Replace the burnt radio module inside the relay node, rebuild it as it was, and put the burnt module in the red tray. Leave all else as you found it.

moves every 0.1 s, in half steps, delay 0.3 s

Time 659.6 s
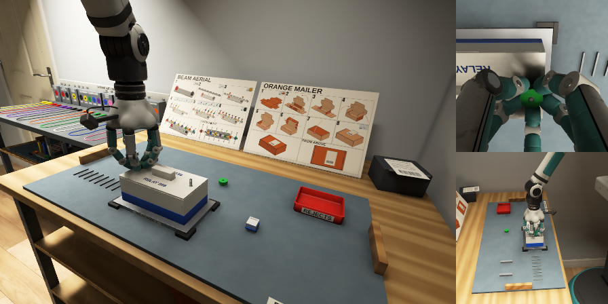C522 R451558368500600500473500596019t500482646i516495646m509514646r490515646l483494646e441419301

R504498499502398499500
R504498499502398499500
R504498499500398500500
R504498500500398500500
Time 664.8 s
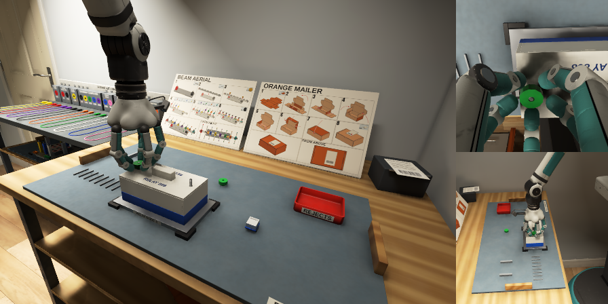C522 R451557368500600500511500401033t500476647i524493647m514520646r485520646l477493646e442419301

R501498497502496499500t500501500i499500500
R501500497502494499500t500504500i496501500m498497500r502497500l503501500
R501500497501494502500t500505500i495501500m498496500r503496500l504501500
R501498497501490502500t500505500i495502500m497496500r503496500l504501500
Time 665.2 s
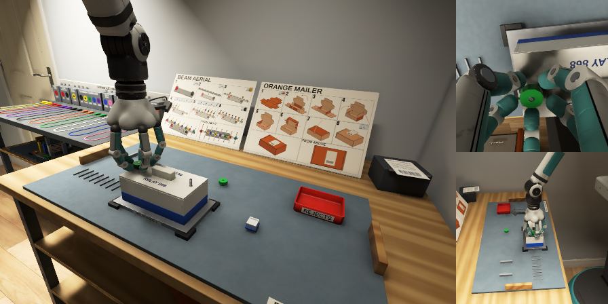C522 R451558368500600500508500400033t500476647i523493647m514520646r485520646l477493646e441419301

R501498497500478500500t500505500i495502500m497496500r503496500l504502500
R501498497500464500500t500503500i495502500m497496500r501500500l504502500
R501498497500438500500t500500499i494502500m500499500l505502500
R501498497500412500500t500504498i495501497m497496497r504495497l504501498
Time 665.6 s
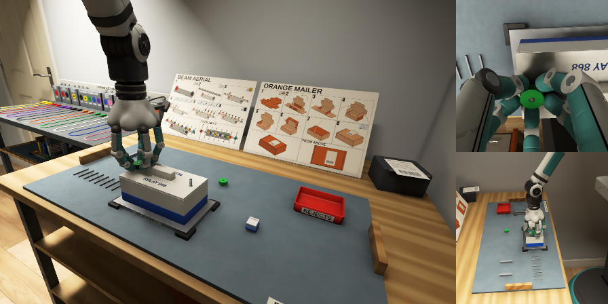C522 R451558368500600500516500401024t500481647i519494647m512516647r488517647l481494647e442419301

R501500497500400500500t500510495i489503493m493490493r508488493l511503493
R501500497500398500500t500514493i483505489m490485490r511484490l517506489
R501498497500396500500t500514493i482505489m490485490r511484490l517507489
R503498497500396500500
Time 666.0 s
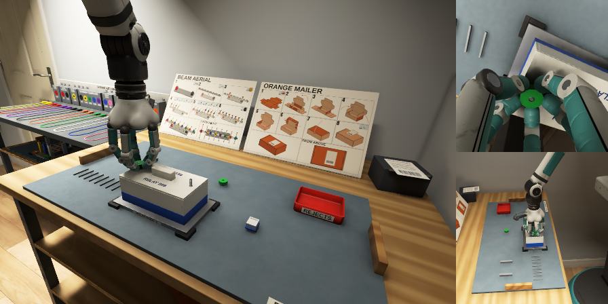C522 R451558369500600500563500423022t500482647i517495647m510516647r488516647l482494647e441419301

R503498497500398500500m491485491
R503498497500398500500r510484490
R503498497500398500500
R503498497500398500500
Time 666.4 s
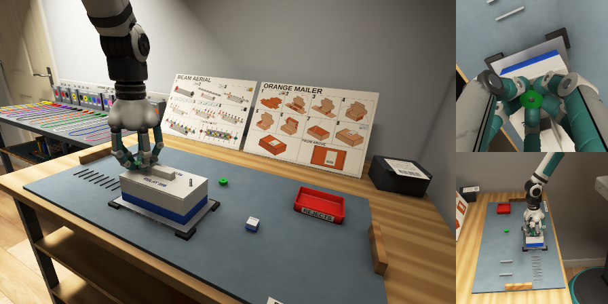C522 R451558369500600500599500490019t500483647i515495646m510514646r489515646l483494646e441419301

R503498497500398500500
R503498497500398500500i484507489r508484490
R503498497500396500500
R504498499500396500500
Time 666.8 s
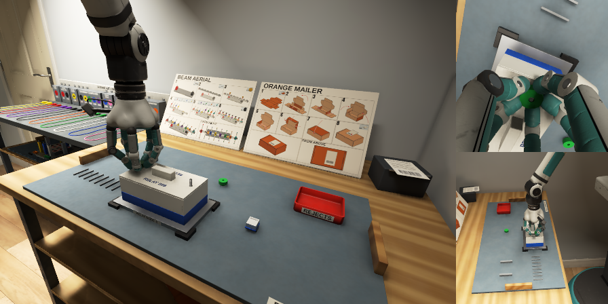C522 R451558368500600500578500562019t500482647i515494646m510514646r490515646l483494646e441419301

R504498499500398500500
R504498499500398500500
R504498499502398499500
R504498499502398499500
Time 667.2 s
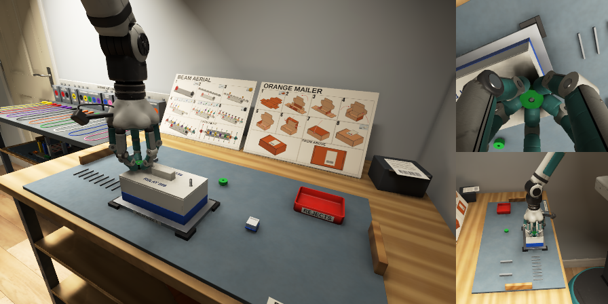C522 R451558368500600500511500599020t500482647i516495646m510514646r489515646l483494646e441419301

R504498499500398500500
R502498499500398500500i484506490m492485490r508483490
R502498499500398500500
R502498499500396500500
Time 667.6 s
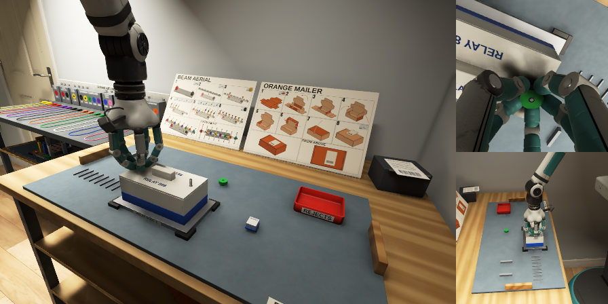C522 R451558368500600500439500579020t500483647i516495646m510515646r489515646l483494646e441419300

R502498499500396500500
R502498499500398500500
R502498499500398500500
R502498499501398502500
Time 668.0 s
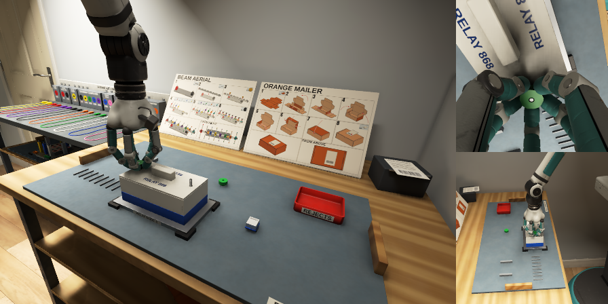C522 R451558368500600500401500513020t500482647i516495646m510514646r489515646l483494646e441419301

R502498499501398502500
R502498499502400499500
R499498498502418499500
R499498498500442500500
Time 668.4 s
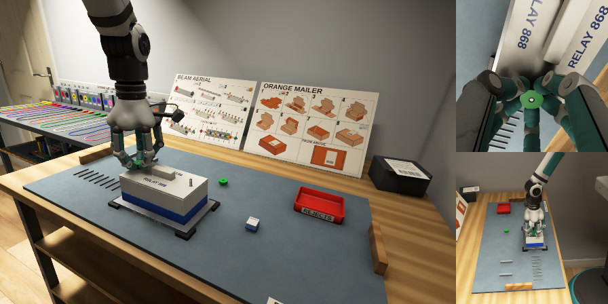C522 R451558368500600500420500440020t500483647i516495646m510515646r489515646l483494646e442419301

R501498497500470500500t500514492m493484490r507483490
hold
hold
Rt500510494i488504493m495488493r506487493l513505492
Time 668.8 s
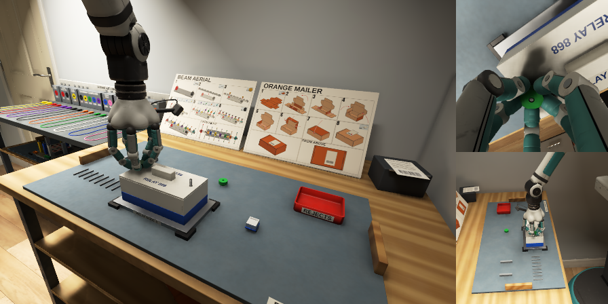C522 R451558368500600500463500407020t500483647i516495646m510515646r489515646l483494646e442419301

R499496498500504500500t500504498i496501498m498496498r502495498l505502498
R499496498500512500500t500499500i501500500m500501500r499500500l499500500
R501498497500522500500r499500500
R501498497500540500500m500501500r499500500
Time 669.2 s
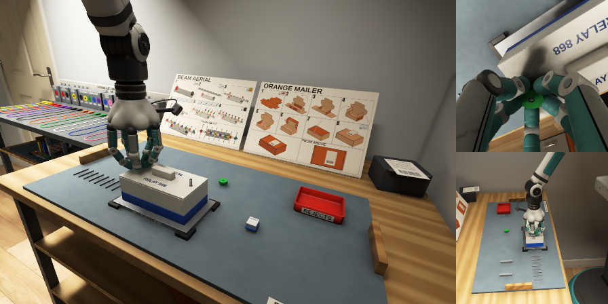C522 R451558368500600500463500407020t500482647i516495646m510514646r489515646l483494646e441419300

R501498497500558500500t500499499i500500499r499500499l499500499
R501498497500578500500t500497499i502500499m501502499r498502499l497499499
R501498497500594500500t500495500i505499499m503504499r497504499l495498500
R501498497501600502500i506499500m503504500l495498501
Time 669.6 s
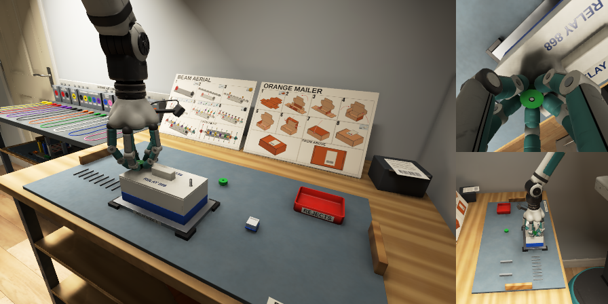C522 R451557368500600500443500418024t500481647i518494647m511516647r488517647l481494646e441419300

R501498497501602502500i504499501r499502501l498499501
R501498497500602500500m501501501
R501498497500602500500
R502498499500602500500
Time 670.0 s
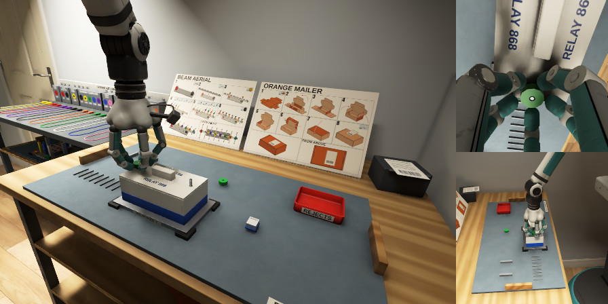C522 R451557368500600500403500475032t500476647i523493646m514520646r485520646l477492646e441419300

R502498499500602500500
R501500497500602500500
R501500497500602500500
R501498497500602500500
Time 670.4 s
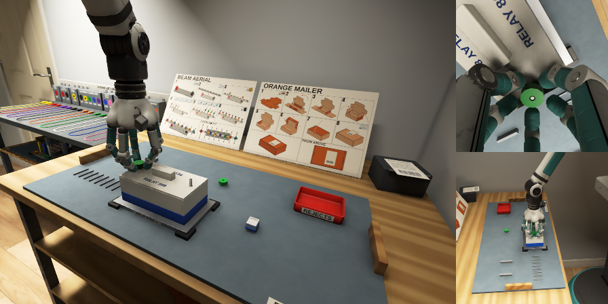C522 R451557369500600500413500550033t500476647i524492647m514520647r485520647l477492647e441419300

R501496497501602502500
R503498497501602502500
R503498497500602500500
R501498497500602500500
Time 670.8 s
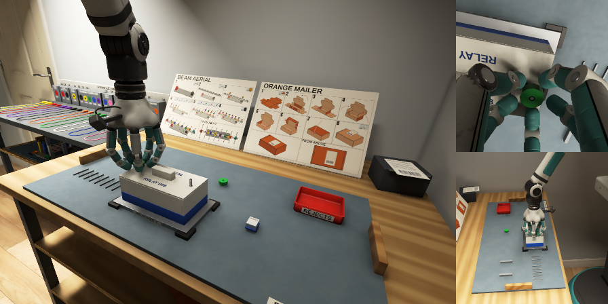C522 R451557368500600500473500596033t500476647i524492647m514520647r486520647l477492647e441419301

R501498497500602500500
R501498497500602500500
R501498497500602500500
R501498497500602500500
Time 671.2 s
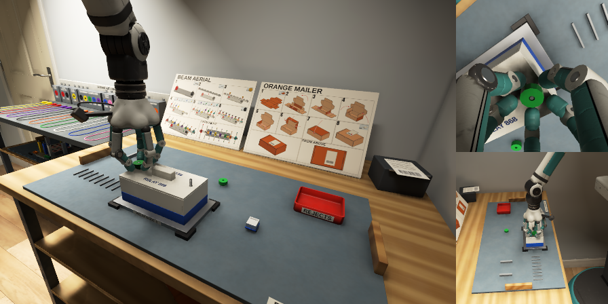C522 R451557368500600500548500588033t500476647i524492647m514520647r486520647l477492647e441419300

R501498497500602500500
R501498497503602501500
R501498497503602501500
R501498497500602500500
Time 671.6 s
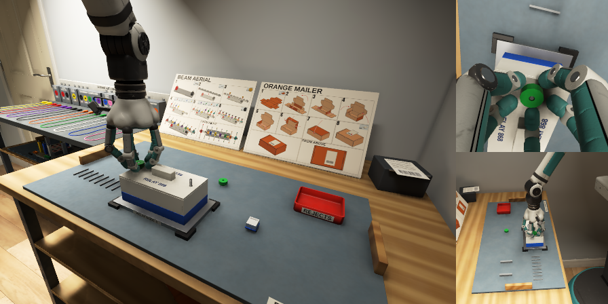C522 R451557368500600500596500529033t500476647i524492647m514520647r486520647l477492647e441419301

R501498497500602500500
R501498497500602500500
R501498497500602500500
R501498497500602500500
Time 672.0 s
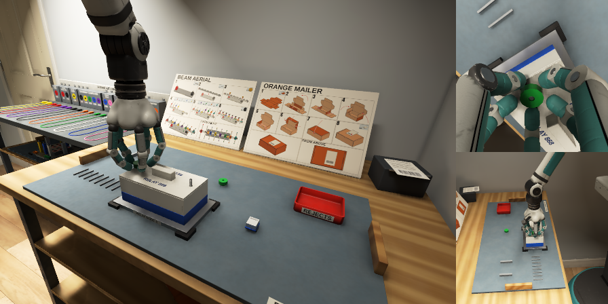C522 R451557368500600500588500453033t500476647i524492647m514520647r486520647l477492647e441419300

R501498497500586500500
R501498497500564500500
R502498499500538500500
R502498499500516500500
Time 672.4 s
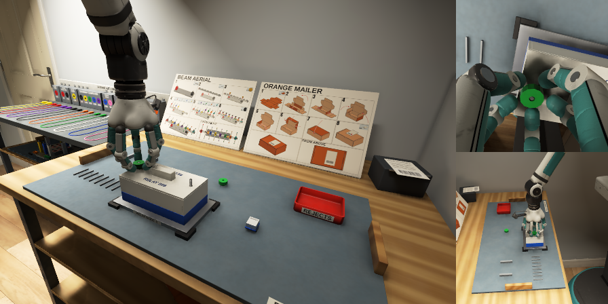C522 R451557368500600500532500405033t500476647i524492647m514520647r486520647l477492647e441419300

hold
hold
R502498495502496499500t500502500i497501500m499498500r502497500l502501500
R502500495503494501500t500505500i495502500m497496500r503495500l505502500
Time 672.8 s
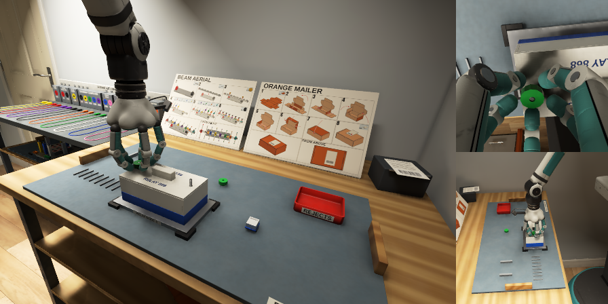C522 R451557369500600500508500400033t500476647i524492647m514520647r486520647l477492647e441419301

R501498497501494502500t500505500i495502500m497496500r503495500
R501498497500490500500t500505500i494502500m497495500r504495500l505502500
R501498497500480500500t500505500i494502500m497495500r504495500l505502500
R501498497500464500500t500501500i499500500m497495500r501499499l501500500
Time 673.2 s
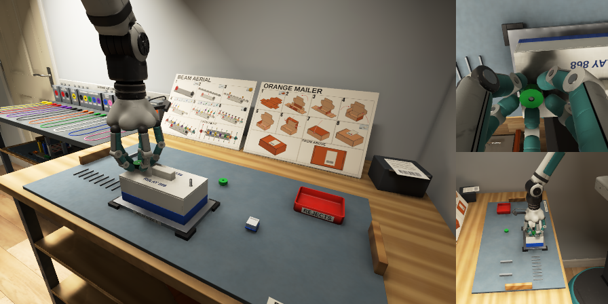C522 R451557368500600501511501401027t500479647i521493647m513518647r487517647l479493647e441419300

R501500497500436500500t500503498i495501497m498497498r504495497l504501498
R501500497500410500500t500508496i488504494m494492494r508489493l511504494
R501500497500400500500t500513493i482506490m490487490r512484489l517506490
R501498497500398500500t500514492i480506488m489485489r513483488l519507489
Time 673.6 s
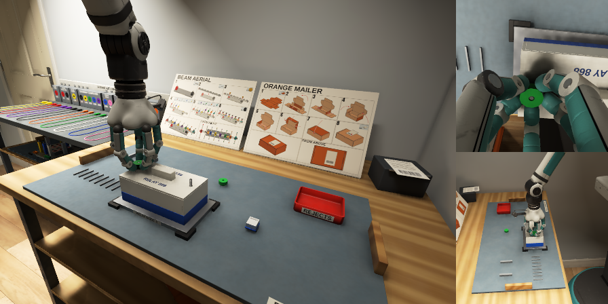C522 R451557368500600500532500405022t500481648i518494648m511515648r488516648l482494648e441419300

R501498497500398500500r514483488l518506489
R503498497500398500500t500513493
R503498497500398500500r514484488
R503498497500398500500
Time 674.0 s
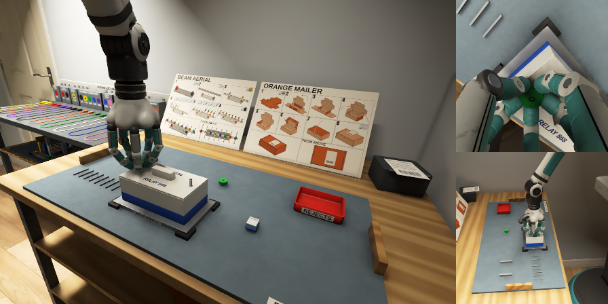C522 R451557368500600500588500453019t500483646i517494647m510514646r488514647l483495647e441419300

R503498497500398500500
R503498497500398500500
R503498497500396500500
R503498497500396500500
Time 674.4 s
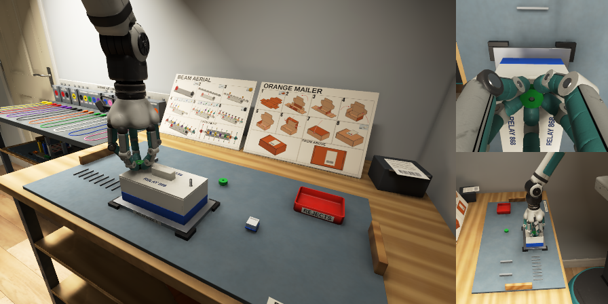C522 R451557368500600500596500528019t500483646i517494647m510514646r489514647l483495646e441419300

R503498497500398500500i482508489l518505490
R503498497500398500500
R503498497500398500500
R503498497500398500500
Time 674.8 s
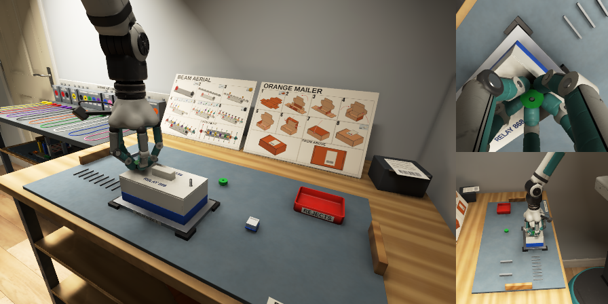C522 R451557368500600500548500588019t500483646i517494647m510514646r489514647l483495646e441419300

R503498497500398500500
R503498497500398500500
R503498497500398500500
R501498497500396500500
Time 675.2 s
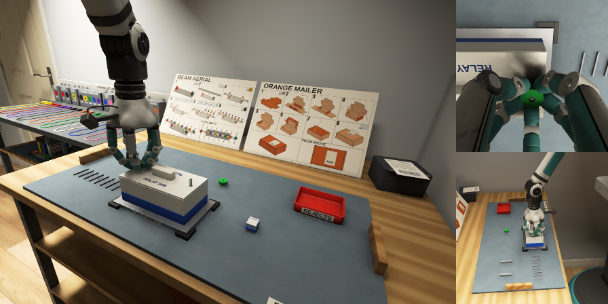C522 R451557368500600500473500596019t500483646i517495647m510514646r489514647l483495646e441419300

R501498497500396500500
R503498497500398500500
R503498497500398500500
R501498497502398499500
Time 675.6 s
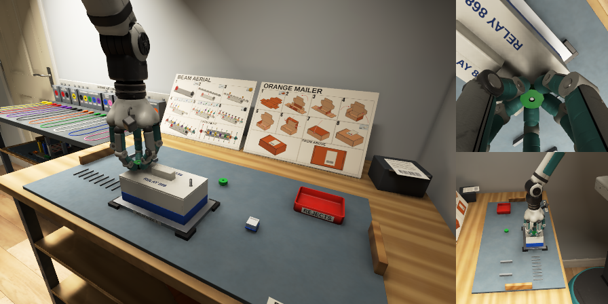C522 R451557368500600500413500549019t500483646i517495647m510514646r489514647l483495647e442419300

R501498497502398499500
R501498497500398500500
R501498497500398500500
R501498497500400500500
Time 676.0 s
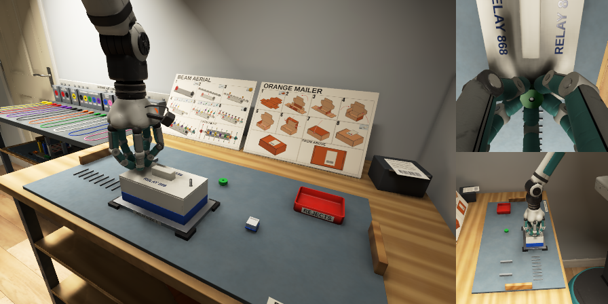C522 R451557368500600501403500475019t500483646i517495647m510514646r489514647l483495647e442419300

R501498497500418500500
R501500497500442500500m490484489r515485488l518504489
R501500497500470500500
hold
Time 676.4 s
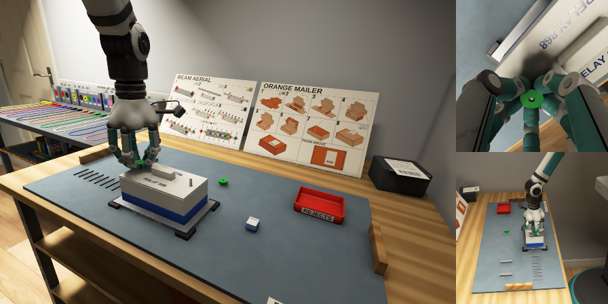C522 R451557368500600500447500415019t500483646i517495647m510514646r489514647l483495647e442419300

hold
R503498497t500510495i486506492m492488492r511488491l514503492
R503498497502504499500t500503499i495502498m497496498r504496498l505501498
R501498497502512499500t500499500i501500500m500501500r500501500l501500500
R501498497500522500500l500500499
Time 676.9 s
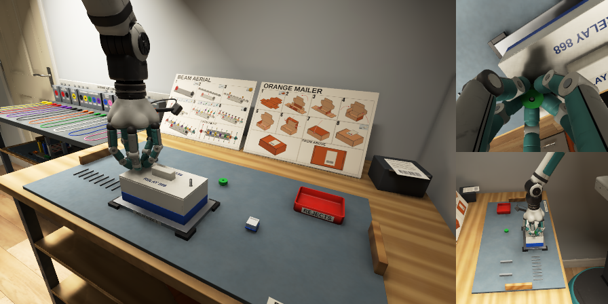C522 R451557368500600500464500407019t500483646i517495647m510514646r489515647l483495646e441419300

R501498497500538500500t500500499m500501499r500500499l500500499
R501498497500558500500t500499499i500500499m500501499r499500499l500499499
R501498497501580502500t500497500i503500500m502502500r498502500l498498500
R502498499501594502500t500494500i506498499m503505500r496505500l495497500
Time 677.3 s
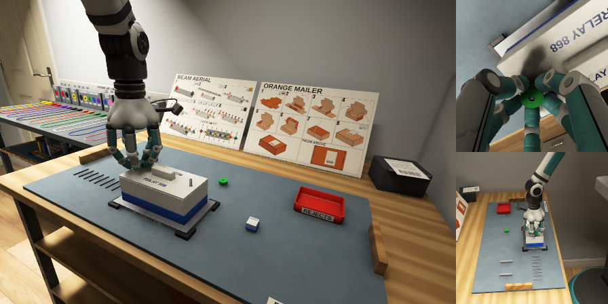C522 R451557368500600500456500410023t500481647i519494647m511515647r488516648l482495647e441419300

R504498499500600500500i505499500m503505500r497504500
R501498497500602500500t500498500i503499500m502503500l497499500
R501498497500602500500r500500499l499500500
R501498497500602500500
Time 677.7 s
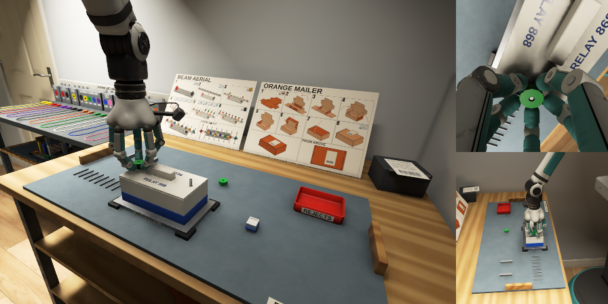C522 R451557368500600500414500448028t500478646i521493647m513517646r487518647l479493647e442419300

R501498497500602500500
R501498497500602500500
R501498497501602502500
R501498497501602502500
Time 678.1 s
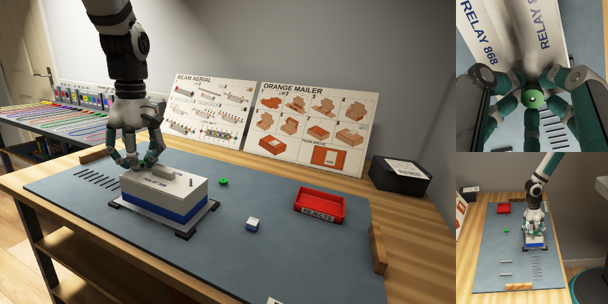C522 R451557368500600500403500523033t500475646i524492647m515520646r485520646l476492647e441419300

R501498497500602500500
R501498497500602500500
R501498497500602500500
R503498497500602500500
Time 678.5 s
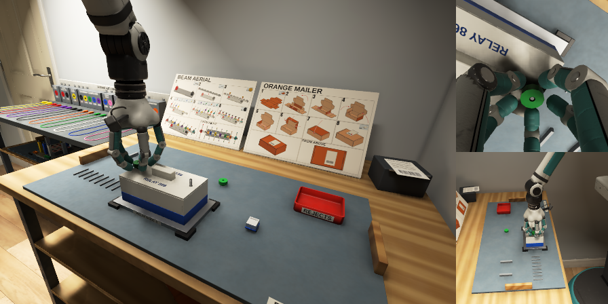C522 R451557368500600500447500584033t500476646i524492647m515520646r486519646l476492647e442419300

R502498499501602502500
R501498497501602502500
R501498497500602500500
R501498497500602500500
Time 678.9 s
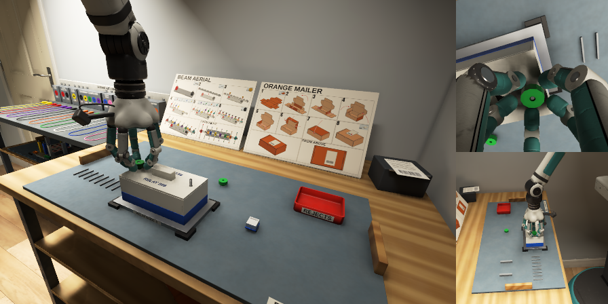C522 R451557368500600500521500598033t500476646i524492647m515520646r486519646l476492647e441419300

R501498497500602500500
R501498497500602500500
R501498497500602500500
R501498497500602500500
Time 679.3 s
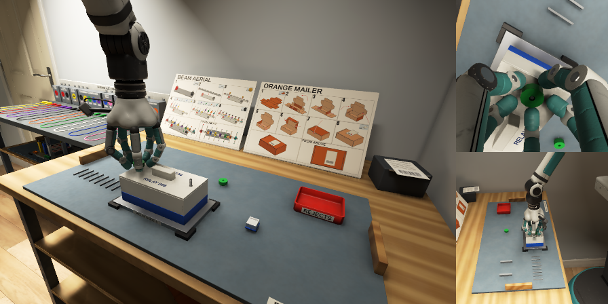C522 R451557368500600500583500555033t500476646i524492647m515520646r486519646l476492647e441419300

R501498497500602500500
R501500497502602499500
R501500497502602499500
R501498497501602502500
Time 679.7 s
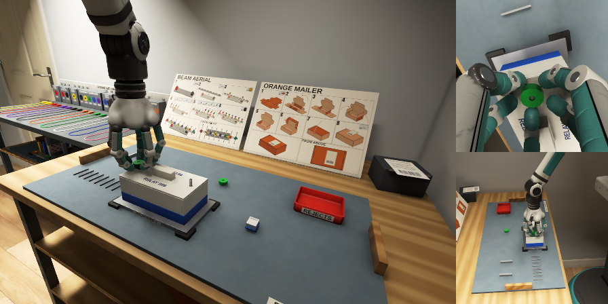C522 R451557368500600500598500481033t500476646i524492647m515520646r486519646l476492647e441419300

R504496499501602502500
R504498499500588500500
R501498497500564500500
R499498496500538500500
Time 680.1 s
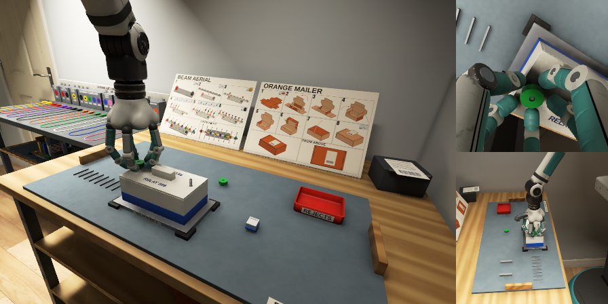C522 R451557368500600500557500418033t500476646i524492647m515520646r486519646l476492647e441419300

R501498497
hold
R501498497500500500500
R501498497
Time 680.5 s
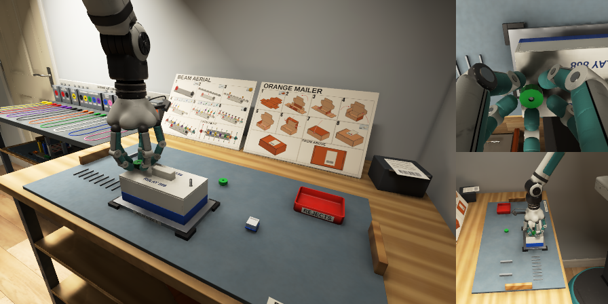C522 R451557368500600500509500400033t500476646i524492647m515520646r486519646l476492647e442419300

Ri499500500l501500500
R501498497500498500500t500504500i496501500m498497500r502498500l504501500
R501498497500496500500t500505500i495502500m497496500r503497500l505501500
R501498497500494500500t500505500i495502500l505502500
R501498497500492500500t500505500i495502500m497496500r502496500l505502500
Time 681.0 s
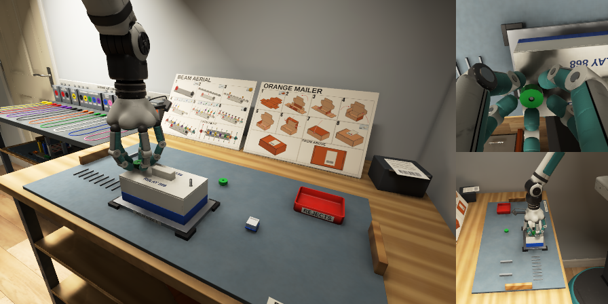C522 R451557368500600500509500400033t500476646i523492647m515520646r486519646l477493647e441419300

R501498497500482500500t500505500i494502500m497496500r502496500l505502500
R501498497500470500500t500499500i499500499m497496500r502496500l500500499
R501500497500446500500t500502499i496500498m499498499r502498499l504501498
R501500497501418502500t500508496i489502494m495493495r506493495l511504494
